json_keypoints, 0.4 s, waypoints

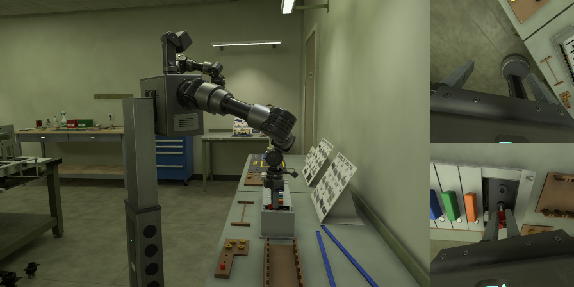R 339 -419 130, 0 0 -100, -35 -94 0, 15. L 520 362 478, 0 0 -100, 0 -100 0, 110. Base. Camera -549 -1491 605, 48 86 -15, 87 -49 -2
{"right": {"points": [338.7, -419.4, 250.4, 344.8, -402.9, 130.4, 332.5, -435.8, 130.4]}, "left": {"points": [520.1, 361.9, 597.7, 520.1, 296.9, 477.7, 520.0, 426.9, 477.7]}, "base": [0.0, 0.0, 0.000]}

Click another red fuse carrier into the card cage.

{"right": {"points": [339.2, -420.1, 257.4, 343.9, -407.5, 137.4, 334.4, -432.9, 137.4]}, "left": {"points": [520.3, 361.3, 597.8, 520.4, 296.3, 477.8, 520.2, 426.3, 477.8]}, "base": [0.0, -0.1, 0.000]}
